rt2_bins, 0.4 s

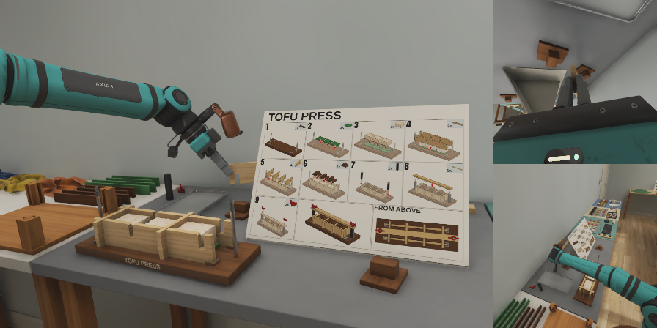R 820 -120 960, 39 -44 -81, 75 67 0, 9. Base. Camera 126 -773 1185, 75 63 -22, 63 -77 -7

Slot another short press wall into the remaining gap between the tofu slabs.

0 58 156 135 128 127 183 255 128 128 128
